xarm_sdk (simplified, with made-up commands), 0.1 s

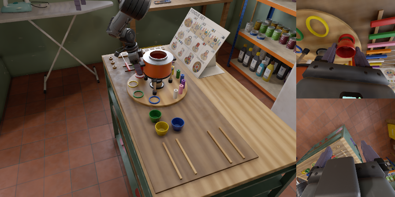R 554 -106 318, 0 0 -100, 0 -100 0, 94. L 182 199 71, -30 0 -95, -1 -100 0, 57. Base. Camera 95 1215 735, 3 -76 -65, -100 -4 0
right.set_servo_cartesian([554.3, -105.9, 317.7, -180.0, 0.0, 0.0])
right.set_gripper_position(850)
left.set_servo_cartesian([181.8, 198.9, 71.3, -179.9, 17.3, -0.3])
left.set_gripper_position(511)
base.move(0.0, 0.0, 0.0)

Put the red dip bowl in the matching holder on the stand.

right.set_servo_cartesian([554.2, -106.1, 317.7, -180.0, 0.0, 0.0])
left.set_servo_cartesian([181.8, 197.9, 61.3, -180.0, 17.3, -0.3])
left.set_gripper_position(454)
base.move(0.1, 0.1, 0.0)
